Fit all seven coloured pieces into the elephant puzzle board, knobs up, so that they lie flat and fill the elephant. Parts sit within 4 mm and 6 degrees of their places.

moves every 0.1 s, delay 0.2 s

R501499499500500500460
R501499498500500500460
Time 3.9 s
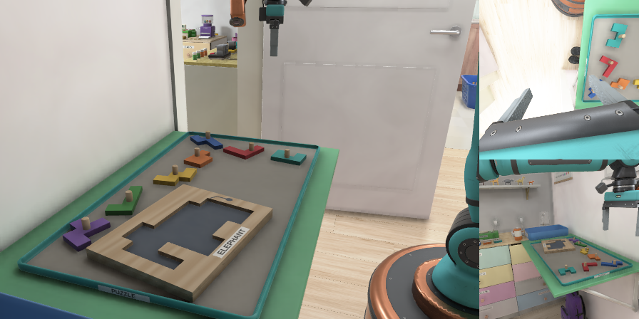C524 R524550547500600500490500400110

R500500497500500500460
R499505492500500500460
R497511486500500500467
R494519477
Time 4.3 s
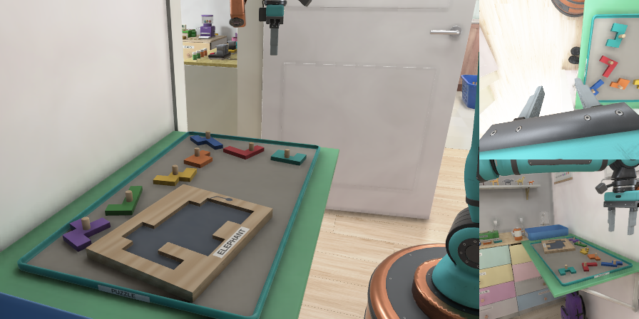C524 R524550546500600500490500400049

R491525469
R488531461
R486534456
R485535453
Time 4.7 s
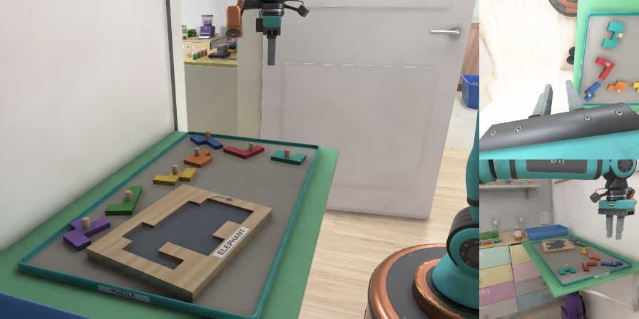C524 R521558538500600500490500400027

R485535451
R485534451500500501500
R485535451
R485535452
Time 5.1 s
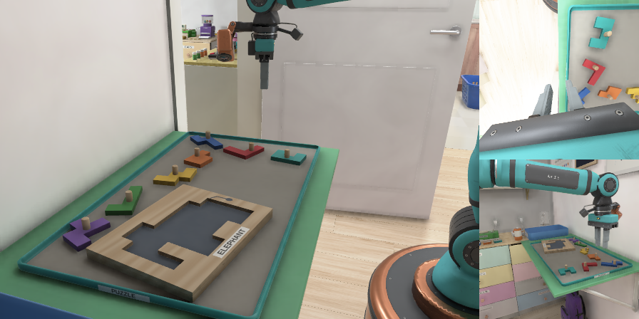C524 R516570524501600500490500400027

R486535453
R487534458
R489533464
R492529473
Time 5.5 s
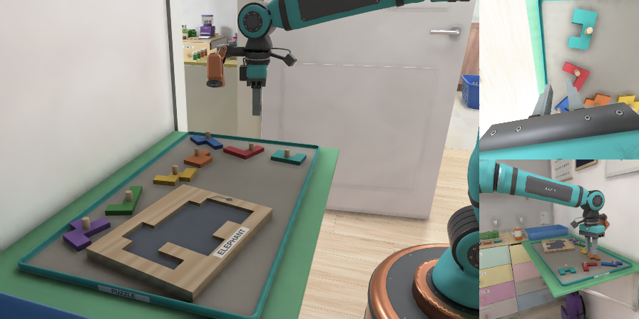C524 R510584504500600500490500400027

R495524482
R498515490
R500508496
hold
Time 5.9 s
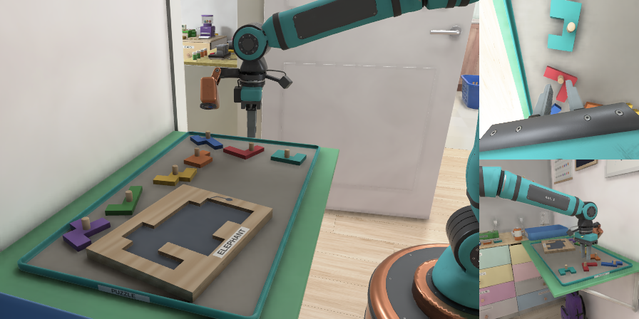C524 R507594495500600500490500400027

R501500499
hold
hold
R500499500
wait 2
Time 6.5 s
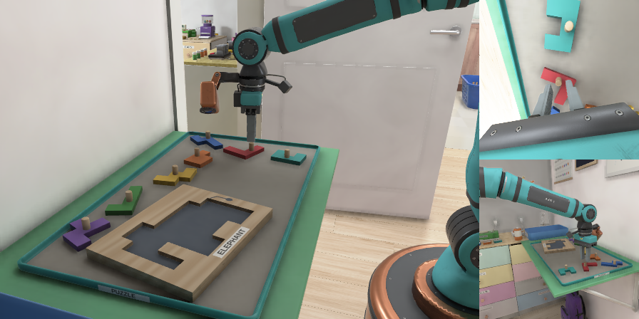C524 R507597494500600500490500400027

R501498500
hold
hold
R501498499
hold
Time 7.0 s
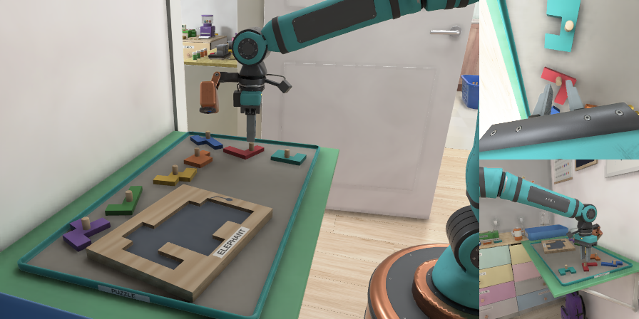C524 R507597494500600500490500400027

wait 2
R502504500
R502510500
R502515500
R501517500
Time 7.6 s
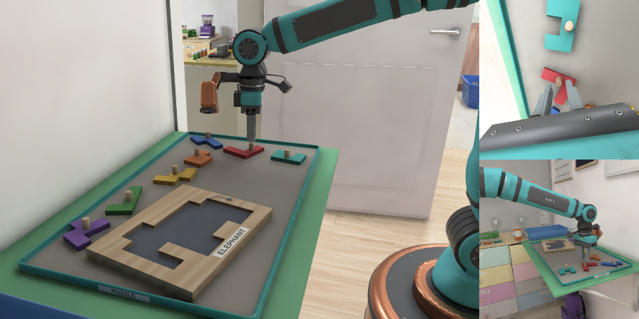C524 R507597494500600500490500400027

R501514500
R500509500
hold
R501500499
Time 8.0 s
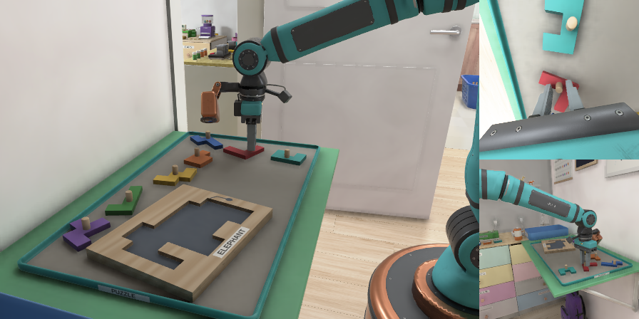C524 R507603494500600500490500400027

hold
R501499499500500500473
hold
R501499500
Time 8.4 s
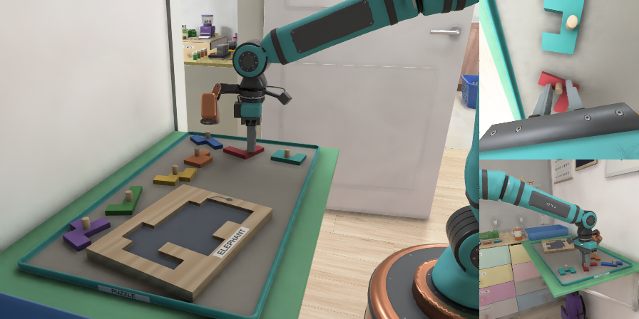C524 R507604494500600500490500400027

hold
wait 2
R500494496500501500500
R498488491500503500500
R494481480500508500500
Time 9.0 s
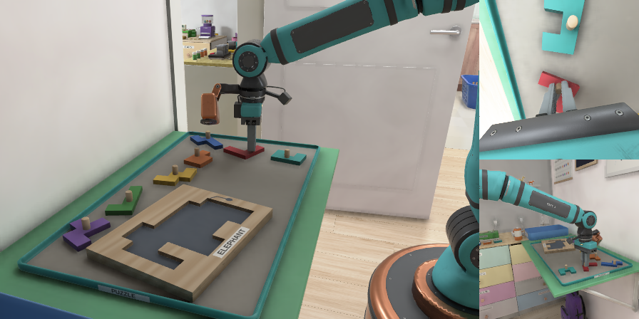C524 R507604494500600500490500400012

R489477468500513501500
R485478457500518500500
R483482450500521500500
R482490447500523500500
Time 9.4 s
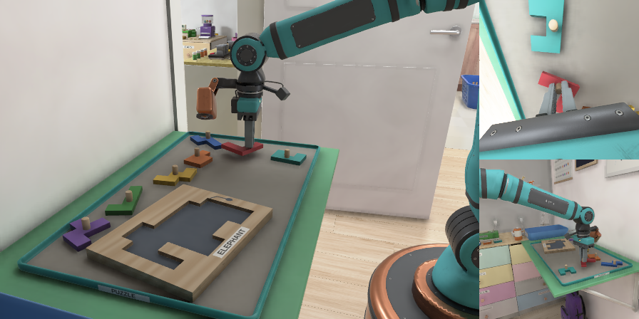C524 R505599488500600500482500402012

R482495446500523501500
R482498446500523501500
R481499446499523501500
R481500446499523500500
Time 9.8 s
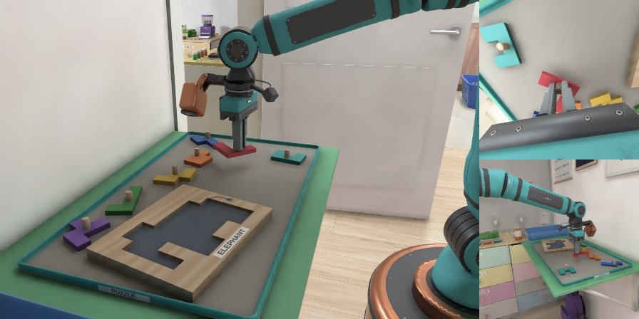C524 R499594472500600501458501409012

R481499446499523500500
R482498446499523500500
R482499446499523500500
R482499446499523500500
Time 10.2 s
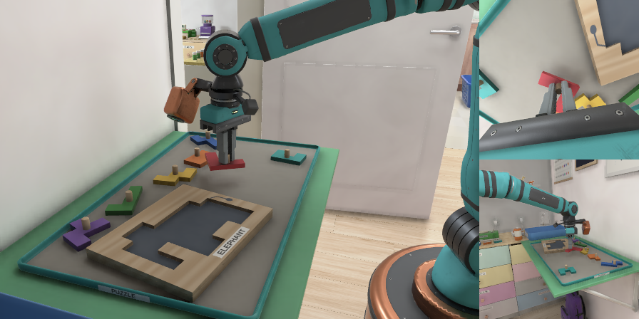C524 R491594450500600501431500427012

R482499446500523500500
R483499447500523501500
R482499447500523501500
R483501448499522501500
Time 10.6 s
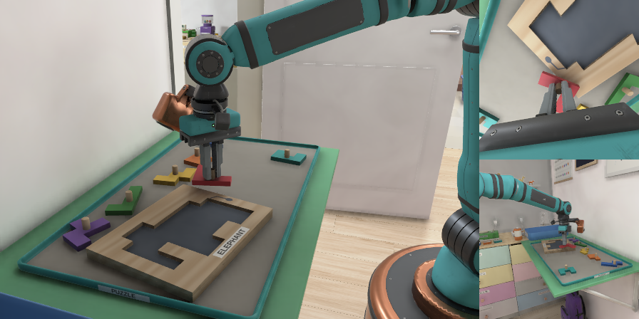C524 R484594430500600500413500451012

R483503451499521500500
R486505461499517500500
R490506472499512500500
R495504485499507500500
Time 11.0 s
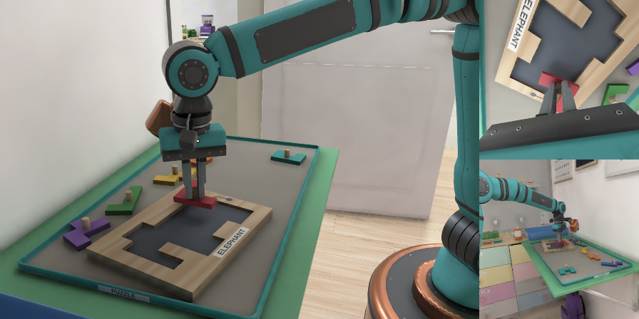C524 R477595411500600501403500477012

R499502494
hold
R501499501
hold
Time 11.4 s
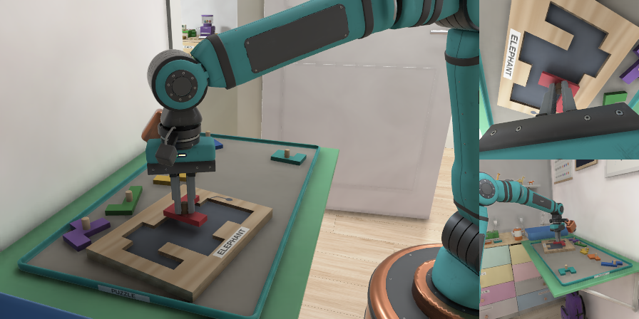C524 R474597403500600500401500488012

hold
hold
hold
R502498502
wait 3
R501501501
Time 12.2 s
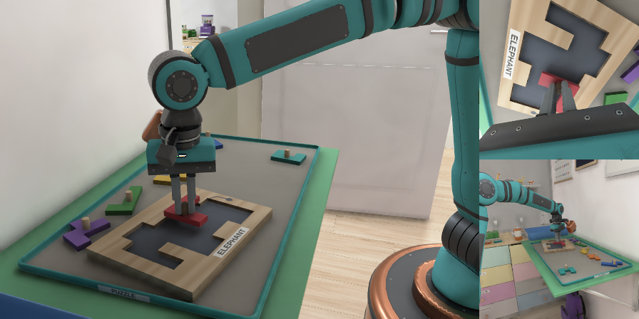C524 R474597403500600500401500488012

R501504501
R501505501
R501505501
R500504502
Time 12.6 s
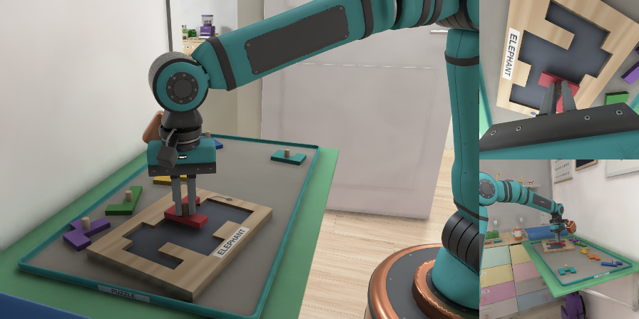C524 R474598404500600500401500488012

R500503503
R500502503
R501501502
R501500501
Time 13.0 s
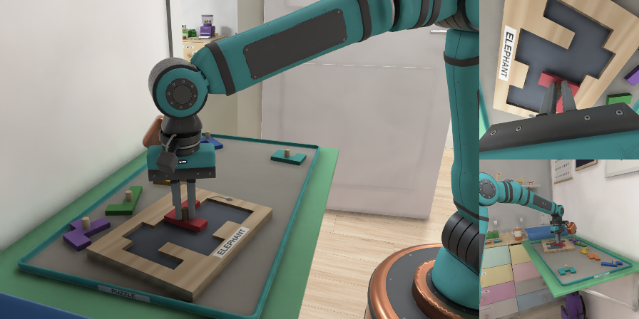C524 R474600404500600500401500488012

hold
hold
R501499501500500500516
hold
hold
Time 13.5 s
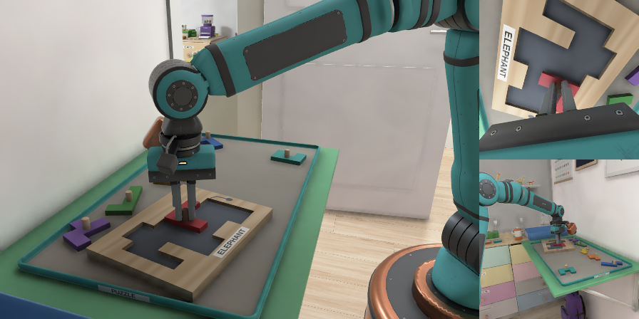C524 R474601404500600500401500488012

hold
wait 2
R501493500
R501487501
R500480503
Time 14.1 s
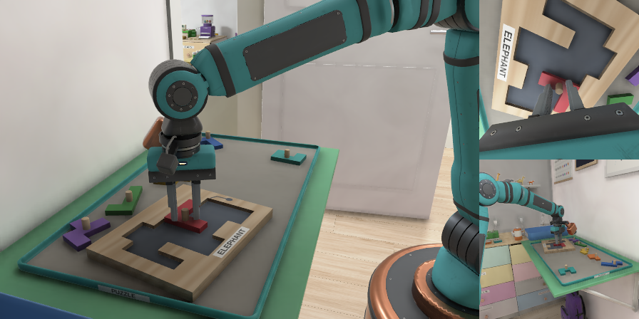C524 R474601404500600500401500488028

R500476507
R498478516
R495481527
R491489542
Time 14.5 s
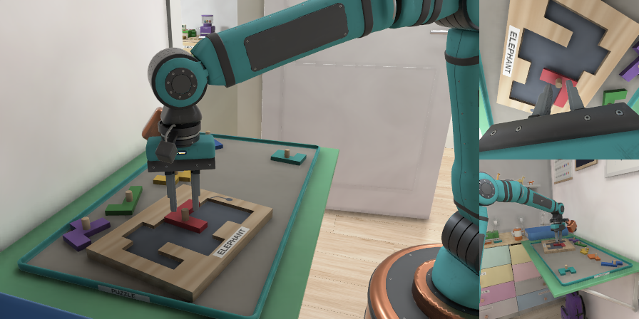C524 R474596405500600500401500488028

R488495553
R487498561
R487499564
R487499565
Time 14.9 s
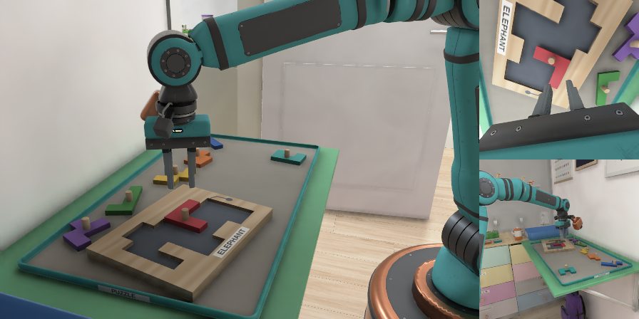C524 R472591415500600500401500488028

R487501564
R488504559
R489508552
R492511538
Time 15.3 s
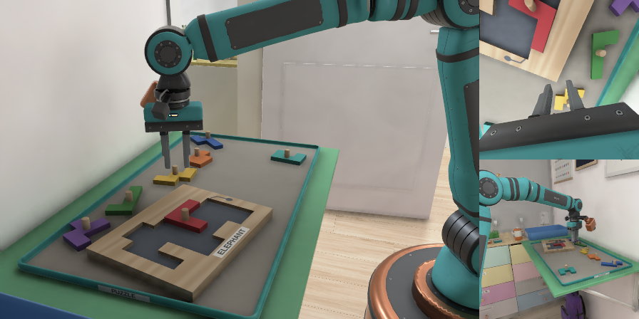C524 R466591441500600499401500488028

R495512526
R498509513
R500505505
hold
